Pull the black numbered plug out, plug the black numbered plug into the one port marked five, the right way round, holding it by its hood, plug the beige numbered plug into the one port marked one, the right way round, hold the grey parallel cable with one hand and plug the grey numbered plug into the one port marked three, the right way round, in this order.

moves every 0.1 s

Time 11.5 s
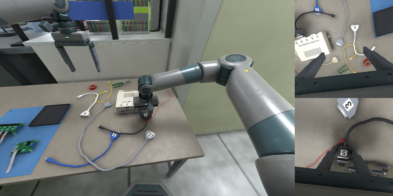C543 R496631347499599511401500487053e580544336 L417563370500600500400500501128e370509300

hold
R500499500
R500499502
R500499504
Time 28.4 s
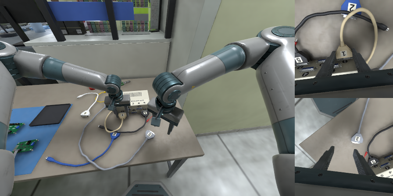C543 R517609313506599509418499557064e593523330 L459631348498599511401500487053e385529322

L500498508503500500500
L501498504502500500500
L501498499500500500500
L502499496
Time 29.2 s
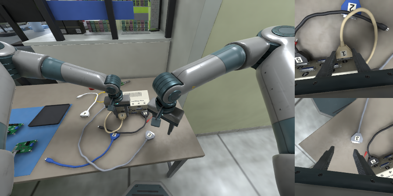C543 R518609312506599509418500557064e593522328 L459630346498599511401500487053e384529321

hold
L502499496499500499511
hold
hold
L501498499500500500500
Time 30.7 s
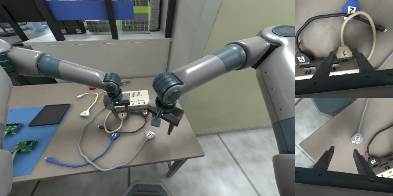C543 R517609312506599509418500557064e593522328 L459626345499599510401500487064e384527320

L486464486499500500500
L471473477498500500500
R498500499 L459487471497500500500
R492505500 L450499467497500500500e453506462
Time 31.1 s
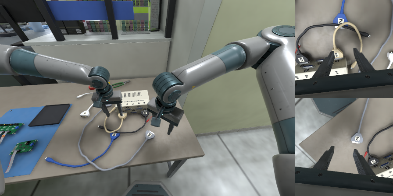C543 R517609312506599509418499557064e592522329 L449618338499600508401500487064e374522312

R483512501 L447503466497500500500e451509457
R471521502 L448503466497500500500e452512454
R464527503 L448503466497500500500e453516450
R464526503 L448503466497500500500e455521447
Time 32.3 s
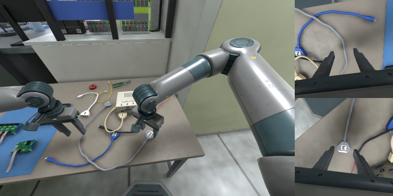C543 R502621314506599509418500557064e575531335 L407621311500600500401500487064e338542263

hold
hold
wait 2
R501508500 L501508499500500500471
R502518501 L501517499
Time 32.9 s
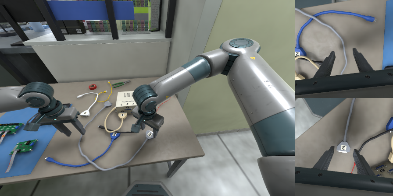C543 R502622314506599509418500557064e575531335 L407623311500600500401500487043e338542263

R503525502 L500524499e500512504
R503524502 L500525500
R502522502 L500522499
R502519501 L501519498
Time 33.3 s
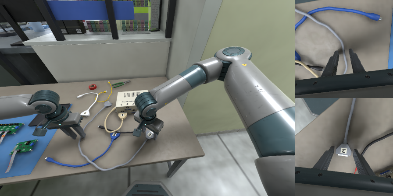C543 R502631315506599509418500557064e575538336 L407632311500600500401500487035e338546265

R501513500 L501511499
L501505499
hold
hold
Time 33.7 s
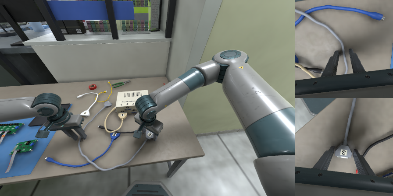C543 R503634315506599509418500557064e574541337 L407634311500600500401500487035e338547265

L501499499
R501499499500500500460 L501499499500501500465
R501499500500500500460
R501499500500500500460
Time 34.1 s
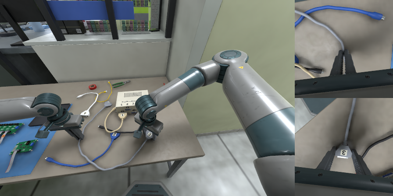C543 R503634315506599509418500557053e574541337 L407634311500600500401500488007e338547265

R501499499500500500490
R501497499500500500490
R501490499500500500490 L501495499
R500481500 L501491499
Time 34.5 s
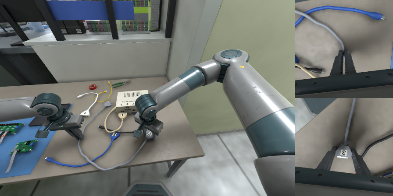C543 R503633315506599509418500557053e575540337 L407634311500600500401500488007e338547265

R497474503500498500500 L501489499
R493473506500495500500e499479497 L501489499
R487480513500489500500 L501492500
R483489518500483500500
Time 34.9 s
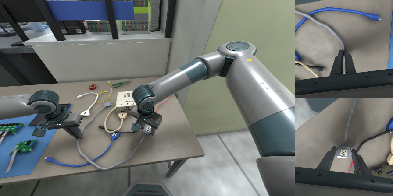C543 R500624318505599509413500550053e574534336 L407630311500600500401500488007e338546264

R479496521500479500500
R477499523501478501500
R476501524501478501500
R476502524501478501500
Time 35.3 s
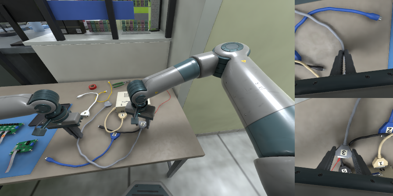C543 R492624327503599510403500526053e570534336 L407630311500600500401500488007e338546264

R476502524500478500500
R476502524501478500500
R478503525501479500500
R480505524501480501500
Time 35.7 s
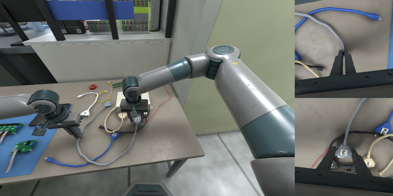C543 R483625335500599511400500500053e565537337 L407630311500600500401500488007e338546264

R484507522501484501500
R488508520500489501500
R492510518
R495511516
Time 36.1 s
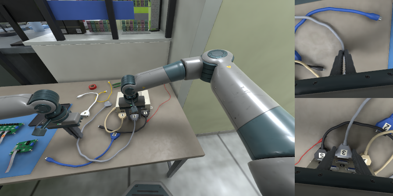C543 R479629342498599510401500487053e563541338 L407630311500600500401500488007e338546264

R497508511501500500500
hold
hold
hold
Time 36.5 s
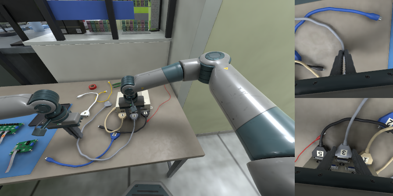C543 R478630345499599511401500487053e561542338 L407630311500600500401500488007e338546264

hold
hold
hold
R502499499
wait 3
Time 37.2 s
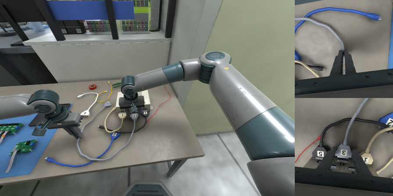C543 R478630345499599511401500487053e562542338 L407630311500600500401500488007e338546264

R501498501
R501498503e498499500
R500498504e498499500
R500499504e498499500
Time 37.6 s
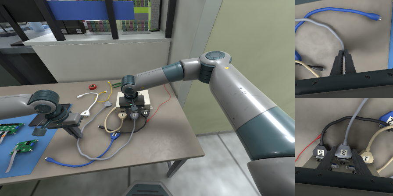C543 R478630346499599511401500488053e562542338 L407630311500600500401500488007e338546264

R500499504
R500499504
R500499505501500500500
R501499506502500500500
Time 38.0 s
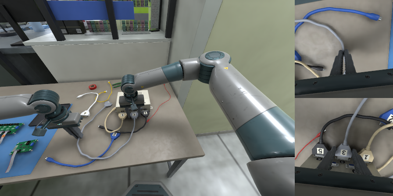C543 R478630347498599511401500487053e561542338 L407630311500600500401500488007e338546265

R501499507
R501499509503500500500
R500499511
R500498512
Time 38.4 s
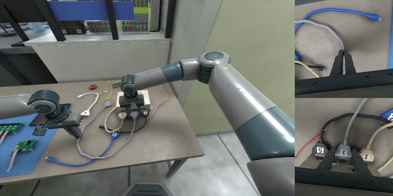C543 R478631348499599511401500487053e561542339 L407630311500600500401500488007e338546265

R500498513504500501500
R500498515
R500498516
R500498516
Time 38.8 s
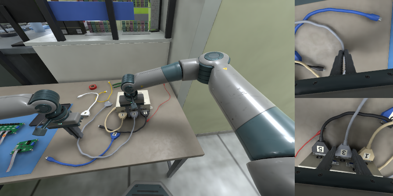C543 R477631350498599511401500486053e561543339 L407630312500600500401500488007e338546266

R500498514
hold
hold
hold
R501498508503501500500
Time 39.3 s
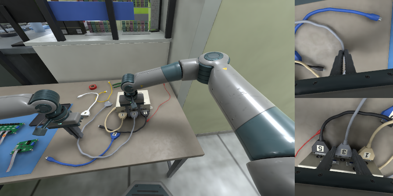C543 R477631350498599511401500487053e561543339 L407630312500600500401500488007e338546266

R501498504502501500500
R502498500500501500500
R502498497
hold
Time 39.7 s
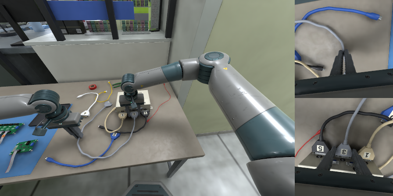C543 R478630349499599511401500487053e561543338 L407630311500600500401500488007e338546265

R502498497500500500500
L501498498
hold
hold
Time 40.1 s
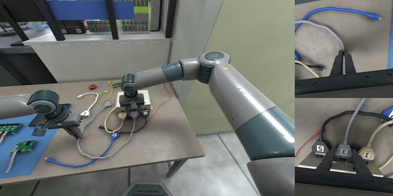C543 R478630349498599511401500487053e561542338 L407630311500600500401500488007e338546264

R502498497499500500510 L501502499
R502498497499500500508 L501506499
L501509499
R501500499 L501509499
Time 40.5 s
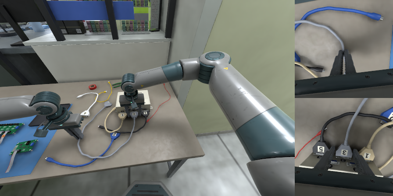C543 R478630349499600510401500487061e561542338 L407633311500600500401500488007e338547265

L500506499
hold
hold
hold
hold
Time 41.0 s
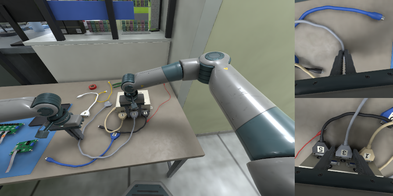C543 R478630348499600510401500487061e561543338 L407634311500600500401500488007e338547265

hold
R501489498 L501499500500500500533
R501478497
R501466495
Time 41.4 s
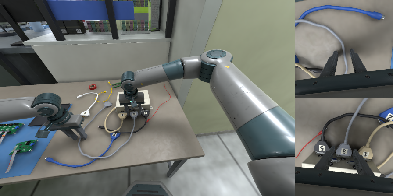C543 R478626348499600510401500487061e562541338 L407634311500600500401500488040e338547265

R501461493 L501497499
R502453491 L501490499
R502449489 L501479499
R502452489e502469493 L501465499
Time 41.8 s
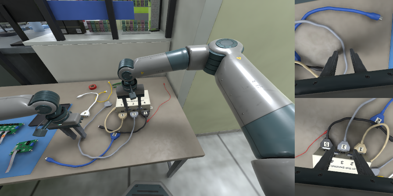C543 R478610345498599510401500487061e563532336 L407630311500600500401500488040e338547264

R502462490 L501454499
R502477493 L501448499
L501448499e501483497
R501497499 L501456499
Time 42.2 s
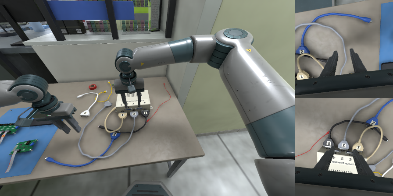C543 R479603343499600510401500487061e564525335 L407613311500600500401500488040e338543262

L501466499
L501480499
hold
hold
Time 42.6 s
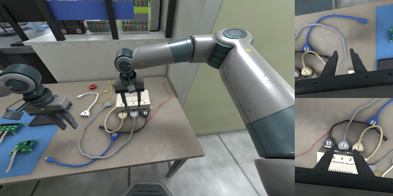C543 R478603343499600510401500487061e564525335 L407606311500600500401500488040e338539262

R501499499 L501499499
hold
hold
hold
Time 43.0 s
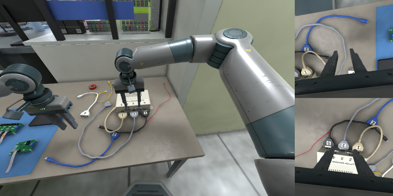C543 R478603343499600510401500487061e564525335 L407606311500600500401500488040e338539262

hold
hold
hold
hold
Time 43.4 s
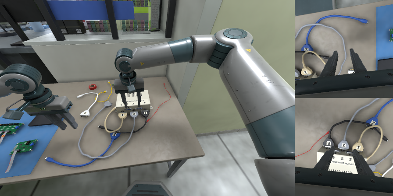C543 R478603343499600510401500487061e564525335 L407606311500600500401500488040e338539262

done
